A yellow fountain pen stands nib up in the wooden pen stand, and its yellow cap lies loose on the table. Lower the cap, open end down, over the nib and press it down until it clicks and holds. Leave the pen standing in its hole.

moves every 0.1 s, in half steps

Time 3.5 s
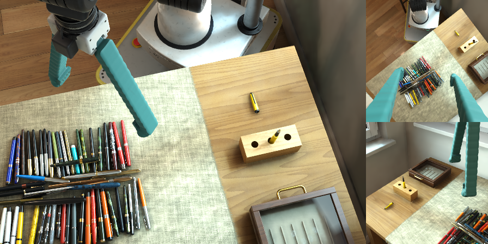C567 R464753365500600500585500448190e500668487

R500500500500500500486
R506504503500498500500
R518508509500496500471
R536518517500490500500
R556528525500486500464
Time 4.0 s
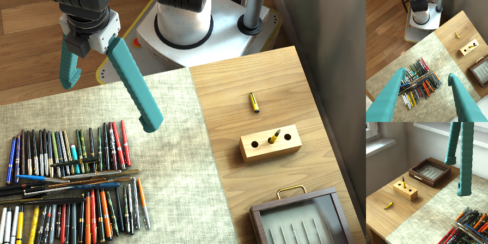C567 R469756367500600500588500452170e502668490

R573536531500484500500
R582542536499482498467
R585544536499480498500
R586546538501482497470
R588548537500482496500
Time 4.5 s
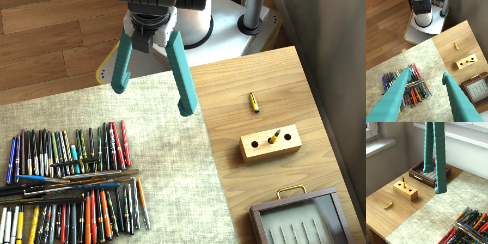C567 R492768377498600500595502468125e506666503

R588548537500480496474
R586548538500480496500
R585550536500482496477
R585552536500482496500
R585554536502482495476
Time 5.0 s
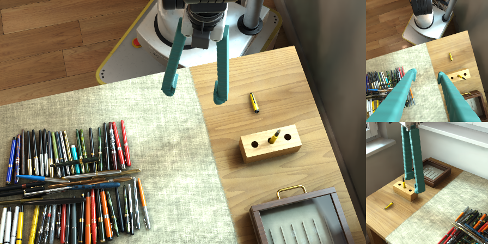C567 R515782387497600500599503485086e507667514

R583554537501482493500
R582558536501480493479
R582560536502480495500
R581562534502482495479
R579562533502482495500
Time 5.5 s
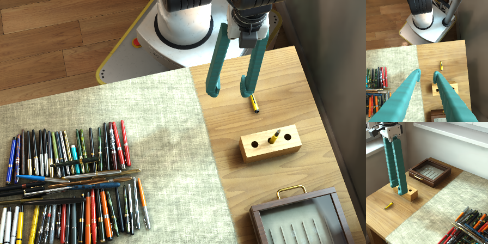C567 R537798397497600500600503503049e505667518

R576566532501482493500
R575570530501482493500
R570572529502480495500
R561576525502482495500
R550578521502484495500
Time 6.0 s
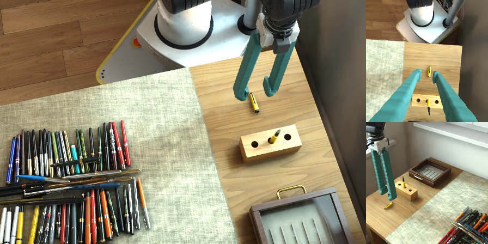C567 R555818404498600500598502520049e505667514

R537570514502486495500
R525562509502488495500
R514548504
R505532502
R501516502499498498500
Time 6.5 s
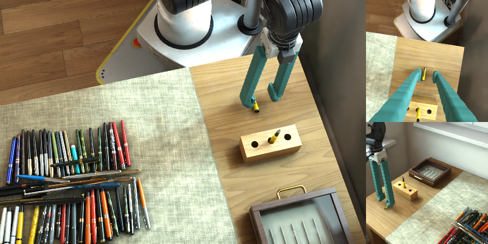C567 R559831406499600501596500527049e508666507

hold
R500502500499500498500
R500500500
hold
R500502500
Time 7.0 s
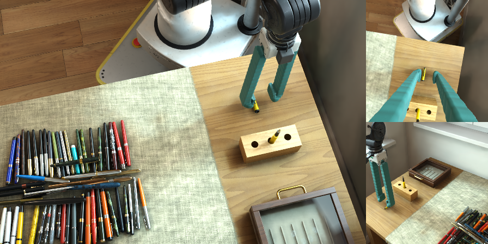C567 R559832406500600500596500527049e507666508

R499508498
R499510498
R499510498
R500510500
R500512500
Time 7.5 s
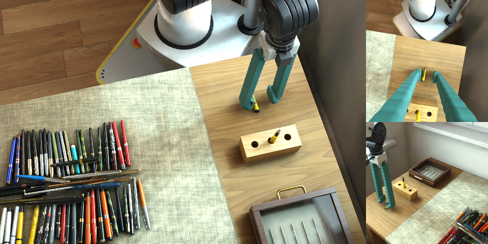C567 R559834406500600500596500527049e508666507

R500512500
R500512500
R500512500
R500512500
R500510500
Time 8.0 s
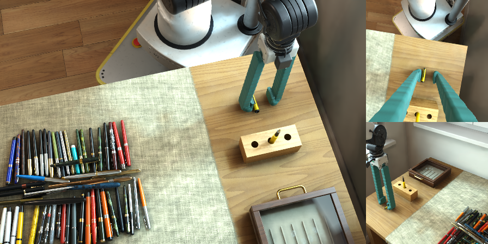C567 R559837406500600500596500527049e509666505

R500500500
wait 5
R500500500500500500490
R500500500500500500490
R500500500500500500490
hold
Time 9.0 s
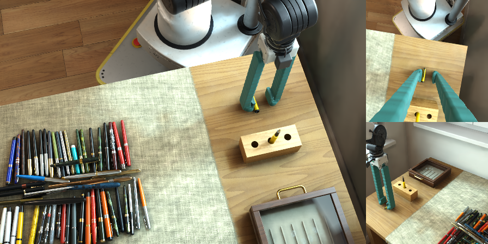C567 R559837406500600500596500527042e509666505

R500500500500500500489
hold
hold
hold
hold
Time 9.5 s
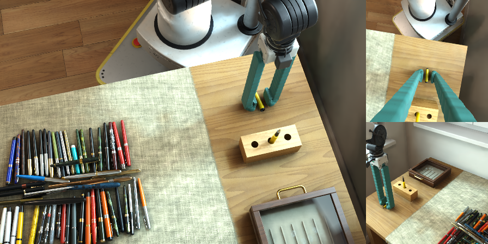C567 R559837406500600500596500527032e509666505

hold
R500502500500500500490
R500502500500500500490
R498504501500500500490
R498504501500500500490
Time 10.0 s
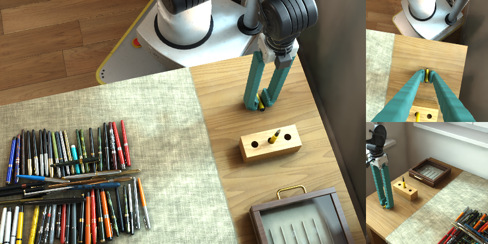C567 R559837406500600500596500527018e509666505

R500504500500500500480
hold
hold
hold
hold
hold
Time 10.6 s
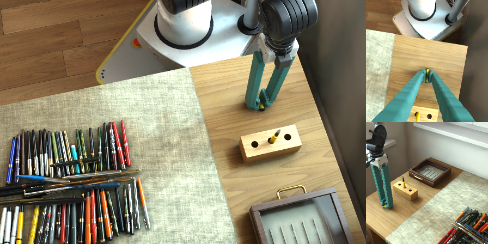C567 R559837406500600500596500527009e509666505

R500496500
R500486500504502498500
R500474500511508494500
R501464497519516492500
R502458495524520490500
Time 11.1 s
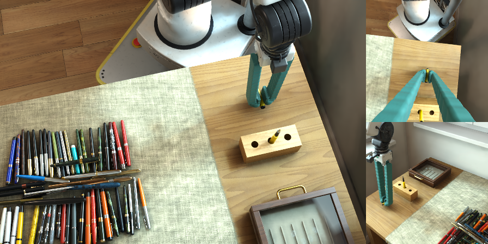C567 R559831406505599509598493519009e509667503

R501456493527522488500
R502454490529522487500
R503454489529522487500
R504456486529524487500
R505456484529524487500
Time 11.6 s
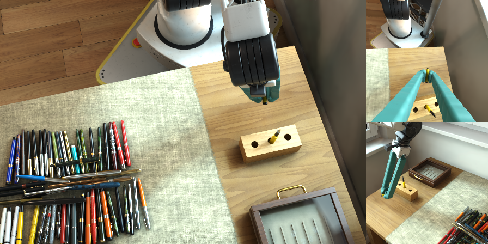C567 R560818403523592530597478494009e512668487

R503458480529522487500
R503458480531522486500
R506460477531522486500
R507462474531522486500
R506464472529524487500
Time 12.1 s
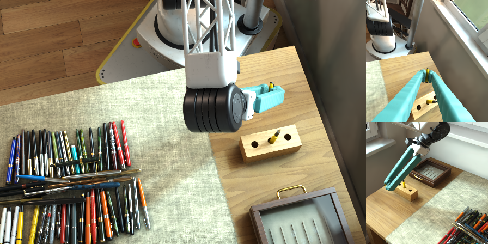C567 R561807396542578547590471467009e510672466

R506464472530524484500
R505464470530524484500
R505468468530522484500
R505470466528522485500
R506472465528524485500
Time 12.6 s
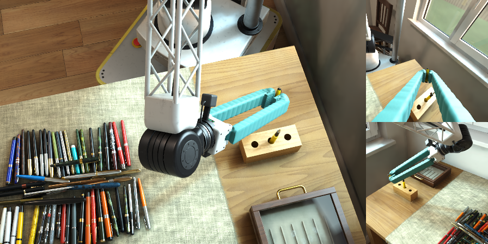C567 R563798388562558553576472441002e504677447

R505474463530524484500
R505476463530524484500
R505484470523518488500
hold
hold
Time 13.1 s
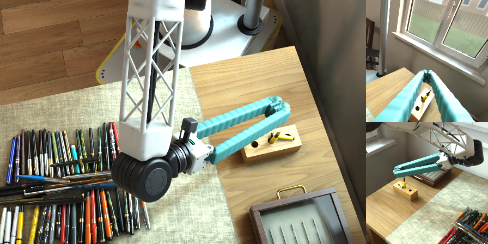C567 R564794381575542552564478426000e498683435

hold
R500500500
R500500500499502503510
R502498499499506507507
R502496499498510513510
R504496498498516522500
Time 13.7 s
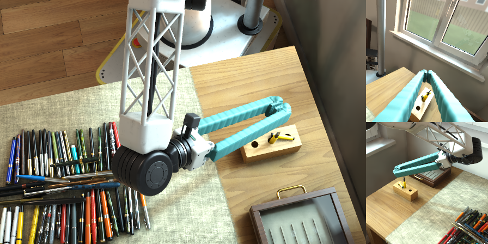C567 R564794380574545549562480424003e499681439

R508494498496520527511
R510494497495522530500
R511492494496524531515
R514490493496524531500
R518490491496524531507
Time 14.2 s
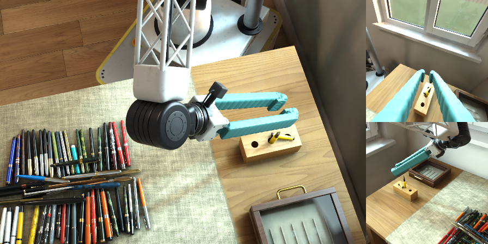C567 R567792379568566533549494413019e504673462

R519490490496524531500
R522490491495524530503
R526492489495524530500
R527498488495524530500
R529506487495524530500
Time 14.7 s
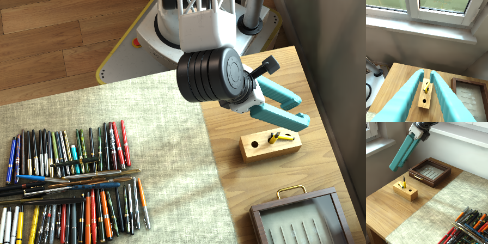C567 R573790376551584519530503405026e509669481

R527516488494524528500
R521526489494524528500
R516534492495524530500
R511538494495522530500
R505540497494522528500
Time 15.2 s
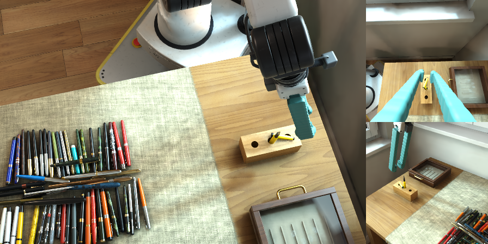C567 R579798374527596507508505400026e514668486

R499542498494524528500
R495544498496524527500
R493546499498520526500
R489544501498516522500
R488542502499512514500
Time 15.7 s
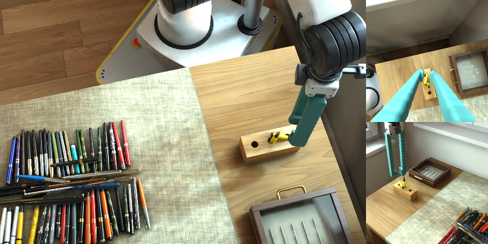C567 R578810373503600501488501401026e519669484

R486536503499506507500
R485532501499502503500
R488524502
R492516502
R496508500
